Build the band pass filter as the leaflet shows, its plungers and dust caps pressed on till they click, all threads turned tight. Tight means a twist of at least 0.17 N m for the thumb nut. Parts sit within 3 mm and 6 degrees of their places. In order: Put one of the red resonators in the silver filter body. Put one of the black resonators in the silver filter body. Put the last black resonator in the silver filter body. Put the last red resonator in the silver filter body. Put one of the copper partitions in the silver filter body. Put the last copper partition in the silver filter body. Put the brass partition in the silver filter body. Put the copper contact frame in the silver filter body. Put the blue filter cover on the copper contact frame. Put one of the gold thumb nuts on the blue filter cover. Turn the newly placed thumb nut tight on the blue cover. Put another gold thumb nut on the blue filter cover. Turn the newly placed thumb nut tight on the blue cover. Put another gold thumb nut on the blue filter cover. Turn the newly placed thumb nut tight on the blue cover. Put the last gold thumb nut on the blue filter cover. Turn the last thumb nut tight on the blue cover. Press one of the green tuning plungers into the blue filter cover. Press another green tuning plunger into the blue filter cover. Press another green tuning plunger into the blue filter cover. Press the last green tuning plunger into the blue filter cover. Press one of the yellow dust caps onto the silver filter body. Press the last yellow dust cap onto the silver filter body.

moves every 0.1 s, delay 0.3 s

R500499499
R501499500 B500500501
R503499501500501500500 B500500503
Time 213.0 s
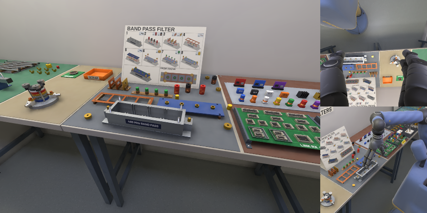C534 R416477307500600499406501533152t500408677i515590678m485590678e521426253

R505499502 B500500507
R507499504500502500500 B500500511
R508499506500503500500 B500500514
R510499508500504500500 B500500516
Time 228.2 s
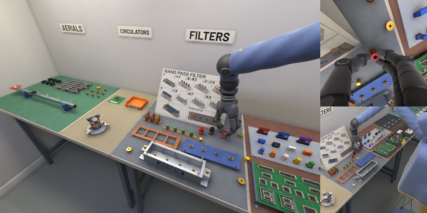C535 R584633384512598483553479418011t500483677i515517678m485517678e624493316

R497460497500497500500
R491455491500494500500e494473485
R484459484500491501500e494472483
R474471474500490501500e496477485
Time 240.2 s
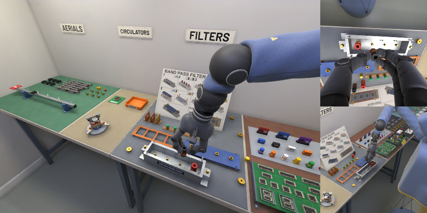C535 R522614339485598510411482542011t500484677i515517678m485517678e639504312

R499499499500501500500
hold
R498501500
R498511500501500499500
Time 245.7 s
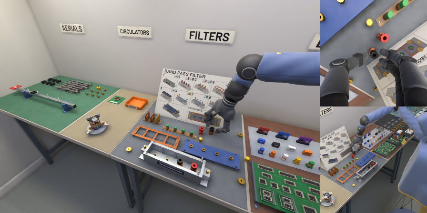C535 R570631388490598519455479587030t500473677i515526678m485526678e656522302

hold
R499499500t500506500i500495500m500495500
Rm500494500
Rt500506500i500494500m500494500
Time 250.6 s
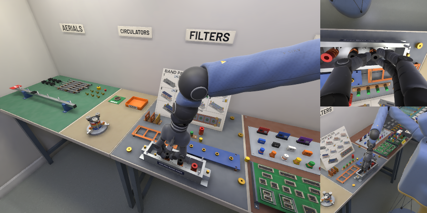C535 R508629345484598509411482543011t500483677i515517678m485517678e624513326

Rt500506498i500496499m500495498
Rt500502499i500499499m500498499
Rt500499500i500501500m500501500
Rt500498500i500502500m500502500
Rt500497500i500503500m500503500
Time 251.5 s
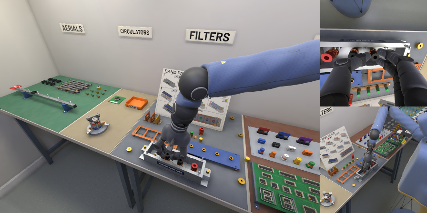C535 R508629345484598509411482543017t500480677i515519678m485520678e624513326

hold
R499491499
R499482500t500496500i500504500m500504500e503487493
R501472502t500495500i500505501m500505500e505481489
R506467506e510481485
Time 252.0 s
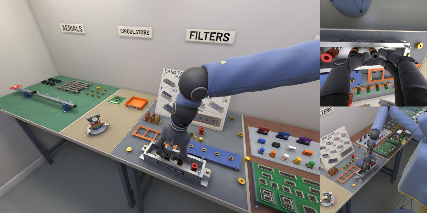C535 R508628345484598509411482543021t500477677i515521678m485521678e624513326

R518470516i500502500e520487481
R529479526e527496480
R537488534500501501500e531503479
R539496535i500501500e529509482
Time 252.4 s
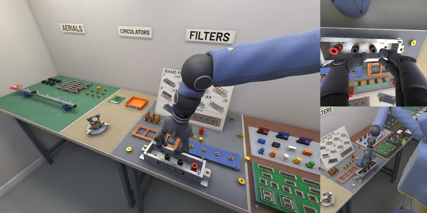C535 R511617347484598509411482542030t500473677i515525679m485526678e628504320

R540499535500501501500e526509483
R539499536e522508485
R539499536e520507486
R539499535501501500500e516507488
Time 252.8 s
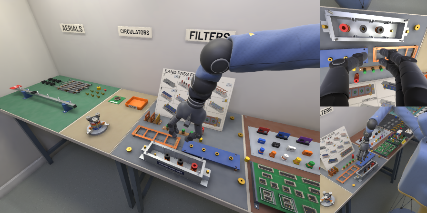C535 R527613362483598509412481543031t500473677i515526678m485526678e640507312

R539500536e515507490
R538504535501501500500e512509493
R531514529e509514498
R523524521501501500500e507518501
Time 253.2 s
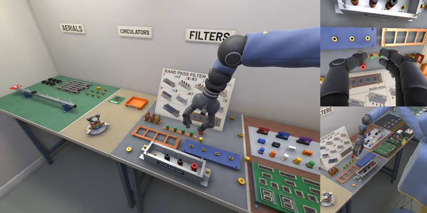C535 R546613379482598509413480544031t500473677i515526678m485526678e647509307

R511525510
R503520502
R498509499
R497502499
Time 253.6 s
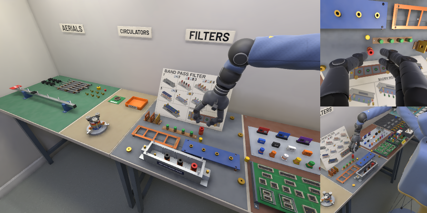C535 R557622389481598509413479545031t500473677i515526678m485526678e650515306

hold
hold
R498508500
R497516500
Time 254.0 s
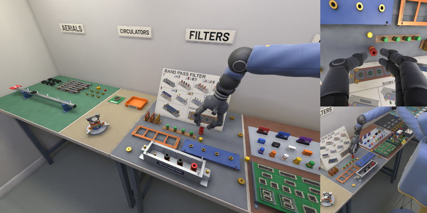C535 R557625389481598510413479545031t500473677i515526678m485526678e650517307

R497517500
R498512500
R499507499
R499504499
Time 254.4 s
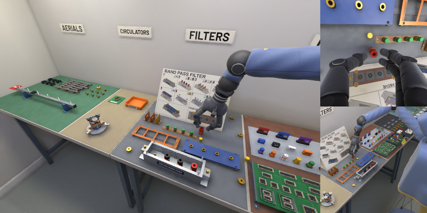C535 R556630389481598510413479545031t500473677i515526678m485526678e650520308

hold
R499500499
Rt500505500i500496500m500495500
Rt500506500i500495500
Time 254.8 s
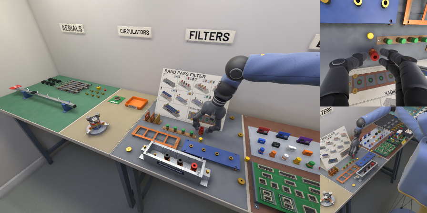C535 R556633389481598510413479545031t500473677i515526678m485526678e650522309

Rt500506500i500495500m500494500
Rt500506500i500495500m500494500
Rt500506500i500495500m500494500
Rt500503500i500495500m500498500
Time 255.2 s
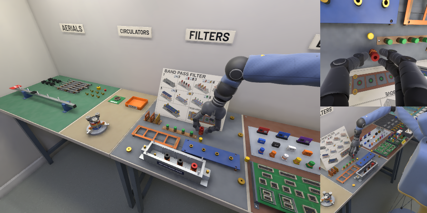C535 R556633389481598510413479545022t500477677i515522678m485522678e650522309

Rt500500499i500495500m500500499
Ri500494500
Ri500494499
Ri500493500
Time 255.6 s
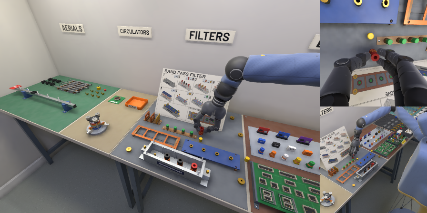C535 R556633389481598510413479545015t500481678i515518678m485519679e650522309

Ri500494499
Rt500502499i500498499
Rt500505498i500498498m500497499
Rt500508497i500496497m500495498
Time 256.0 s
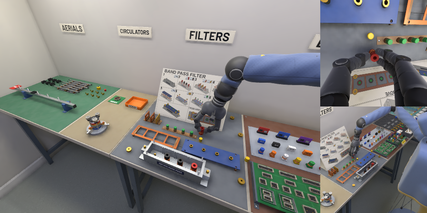C535 R556633389481598510413479545014t500479677i515513679m485519678e650522309

Rt500509497i500494497m500494498
Rt500505498i500496498m500497499
Ri500497499
hold
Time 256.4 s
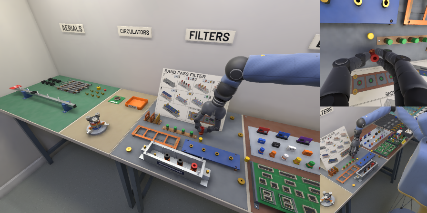C535 R556633389481598510413479545012t500481676i515512678m485518677e650522309

hold
R499491500e497493500
R497483499
R489476493
R479476486500500499500
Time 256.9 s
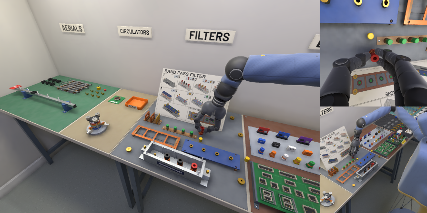C535 R556633389481598510413479545012t500481676i515512678m485518677e649521309

R466478480
R456484475500499499500
R452488471500499499500e479489514
R451489471500499498500e476488516
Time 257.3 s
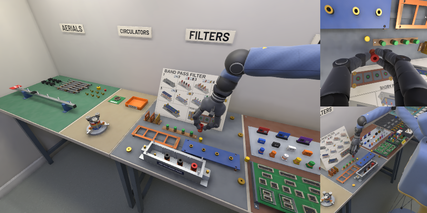C535 R550623385482598510413479545012t500481676i515512678m485518677e646515309

R452489471e475489516
R453490471500499499500e474491516
R453489471e472490516
R452489471500500499500e469490517
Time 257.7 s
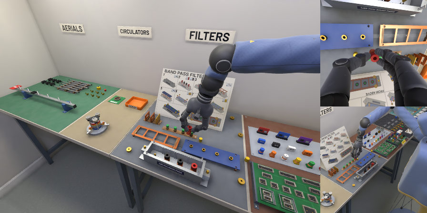C535 R531619374484598511412481544012t500481676i515512678m485518677e636509316

R452490471500500499500e466489517
R452491472500499499500t500505499
R458496475500499499500m500496499
R464502478
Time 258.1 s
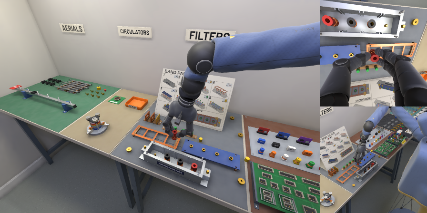C535 R511615362486598511412482544012t500481676i515512678m485518677e622504324

R479509486
R491513494
R498509499
hold
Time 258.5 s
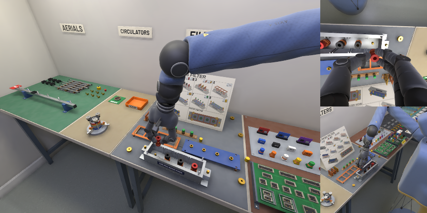C535 R495614352487599512411484543012t500481677i515512678m485518677e609502330

hold
R498499499
R498501499
R498509500500500498500e495501503
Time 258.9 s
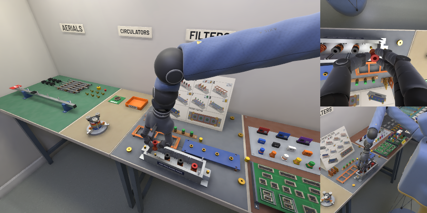C535 R494617351487598511411483543012t500481677i515512678m485518677e609504331

R499516500500500497500
R498516499
R499513499500500499500
R499510499
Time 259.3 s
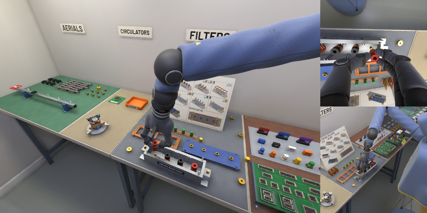C535 R494620351488599511411485543012t500481677i515512678m485518677e606505332

R499508499
R499506499
R498504499
hold
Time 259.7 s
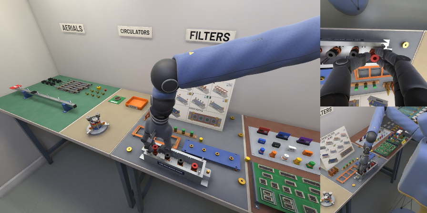C535 R494626351490599511411486543012t500481677i515512678m485518677e605508334

hold
hold
Rt500503499i500499500m500498500
Rt500499500i500499500m500499500
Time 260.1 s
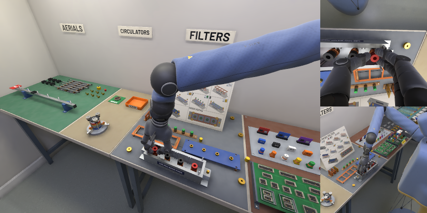C535 R494628351490599511411486543012t500481677i515512678m485518677e605509335

Rt500498500i500501500m500501500
Rt500497500i500503500m500503500
hold
Ri500503500
Rm500502500
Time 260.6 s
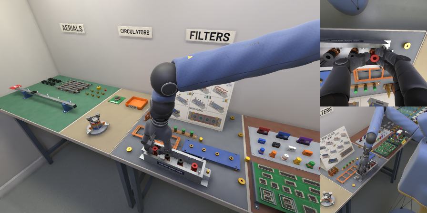C535 R494628351490599511411486543016t500478677i515513678m485520678e605509334

Ri500502500m500502500
Rm500502500
Rm500502500
Ri500500499m500503500
Ri500499500
hold
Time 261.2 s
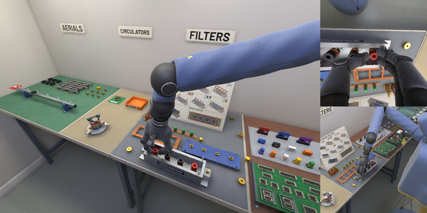C535 R494627351490599511411486543019t500477677i515516677m485522677e605509335

R499496500
R499489500
R499479500t500504500i500501500m500498501
R498470502e502481491
R496467512499499499500m500496501e499479492
R493470526m500495500e494486496
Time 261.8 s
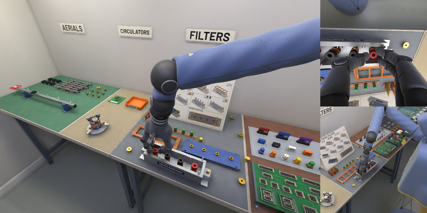C535 R494623351490599511411486543019t500478677i515516678m485523678e606507333

R491479539498499499500t500502499i500499499m500499499e489492501
R490490546t500501500i500501500m500497500e484498505
R489496550499499499500t500499500i500501500
R489498551499499499500t500499500
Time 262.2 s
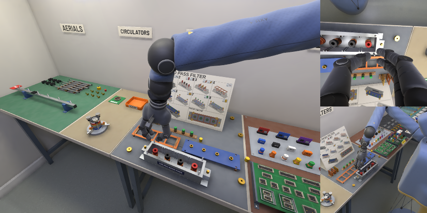C535 R492611362490599509410487542013t500482677i515516678m485519678e603499332

R489498551499499499500
R489499550500499499500e472504510
R489499551500499499500e468503510
R489499550e466504510
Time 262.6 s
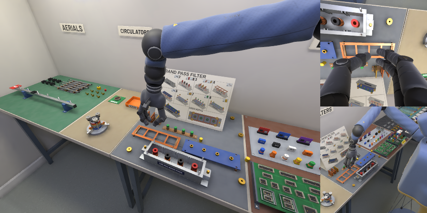C535 R488610383491599505409490541013t500481676i515517678m485517678e593501335

R489501550500499499500e463507511
R489504549500499499500e460510511
R490511544500500499500
R492522533
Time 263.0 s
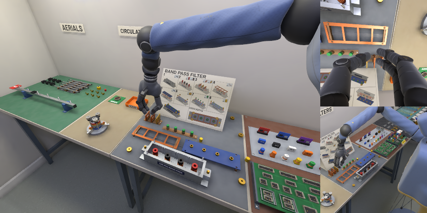C535 R484611405493600503409492540013t500481676i515517678m485517678e578502339

R496526519
R498523507501499500500
R500515500
hold
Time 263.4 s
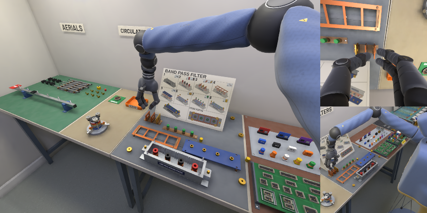C535 R481620420493600502408493540013t500481676i515517678m485517678e566509343

hold
hold
hold
hold
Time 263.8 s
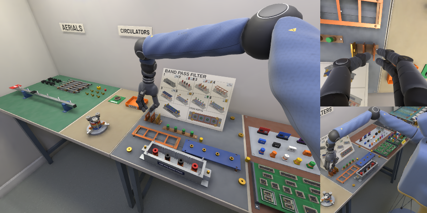C535 R481622420493600502408493539013t500481676i515517678m485517678e566511344

hold
R500499499
hold
R500499499
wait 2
R498508500500501499500
R497516501
R496517502
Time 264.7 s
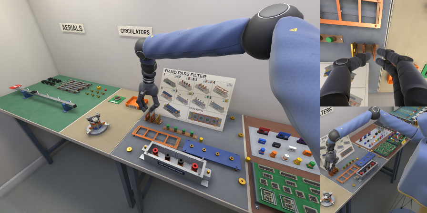C535 R481622420493600502408493539013t500481676i515517678m485517678e566512344

R497512502501501500500e495508503
R498507500
R499504499
hold
